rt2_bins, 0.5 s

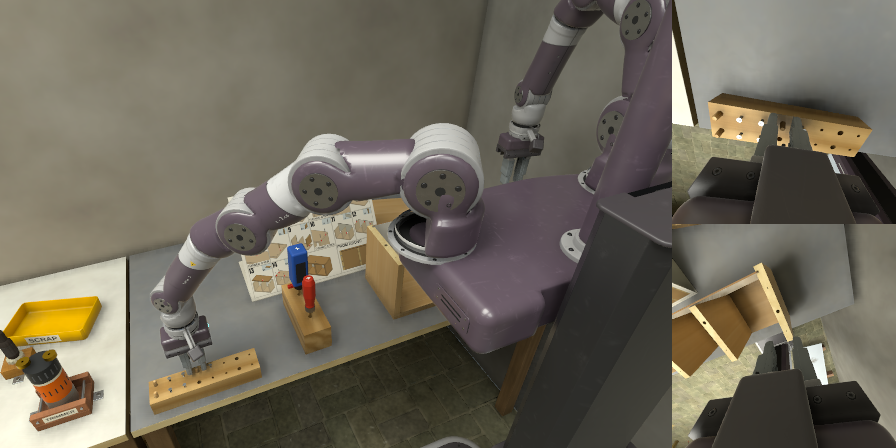R 381 -269 1122, -1 0 -100, -20 -98 0, 26. L 320 592 857, 0 0 -100, 2 -100 0, 20. Base. Camera -357 499 1659, 77 -29 -57, -36 -93 -2

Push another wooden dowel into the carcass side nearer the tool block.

0 128 128 128 128 128 128 185 127 128 126 129 128 128 201 128 128 128
